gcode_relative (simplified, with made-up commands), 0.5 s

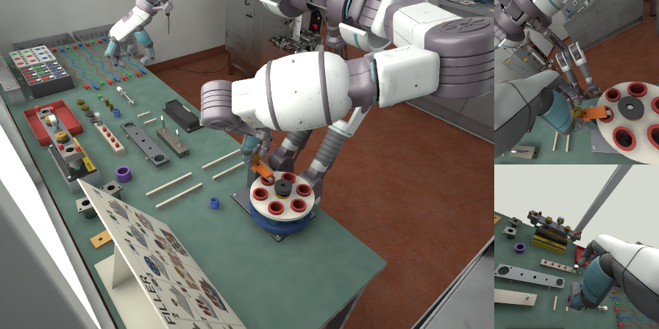R 682 -221 245, 0 0 -100, 97 -26 0, 26, tips 24 26 134, 25 90 136, 9 54 93. L 565 241 132, -4 -2 -100, 93 36 -5, 31, tips 21 -32 154, 34 -84 155, 9 -84 155. Base. Camera 1019 753 710, -48 -57 -67, -78 62 3

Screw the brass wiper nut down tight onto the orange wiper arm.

T1 G91 G1 X0.0 Y0.0 Z0.0 A0.0 B0.0 C0.0 S25.9
T2 G91 G1 X0.0 Y0.0 Z0.0 A0.0 B0.0 C0.0 S5.1
T2 M100 (thumb) 0.9 -16.3 -3.6
T2 M100 (index) -0.7 11.2 -2.6
T2 M100 (middle) 0.0 9.7 -2.7
